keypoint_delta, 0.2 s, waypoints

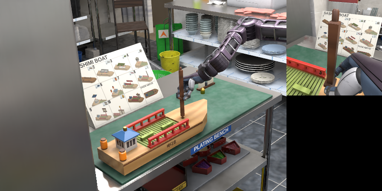R 110 685 1453, -43 82 -37, -64 1 77, 10, tips 13 23 104, 13 54 105, 6 37 56, -9 35 50, -18 34 45. Base. Camera 1673, -3 42 91, 100 7 0

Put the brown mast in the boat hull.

R500503500494501508506501493t501507498i501494498m500500500r500500500l500500500
